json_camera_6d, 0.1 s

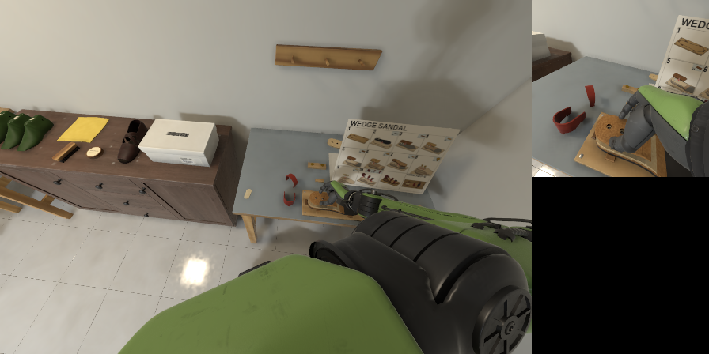R 233 84 739, -42 45 79, 11 -83 54, 24, tips 15 20 124, 15 75 125, 6 45 63, -11 43 56. Base. Head -22 58. Camera 747, 0 -53 -85
{"arm": {"position": [0.233, 0.084, 0.739], "rotation": [-0.902, -0.314, -0.296, 0.114, -0.834, 0.540], "gripper": 0.024, "thumb": [0.015, 0.020, 0.124], "index": [0.015, 0.075, 0.125], "middle": [0.006, 0.045, 0.063], "ring": [-0.011, 0.043, 0.056]}, "base": [0.000, 0.000, 0.000], "head": [-0.385, 1.012]}

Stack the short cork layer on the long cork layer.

{"arm": {"position": [0.234, 0.085, 0.741], "rotation": [-0.902, -0.315, -0.295, 0.114, -0.833, 0.542], "gripper": 0.009, "thumb": [0.016, 0.032, 0.122], "index": [0.016, 0.064, 0.123], "middle": [0.006, 0.045, 0.063], "ring": [-0.010, 0.043, 0.056]}, "base": [0.000, 0.000, 0.000], "head": [-0.385, 1.011]}
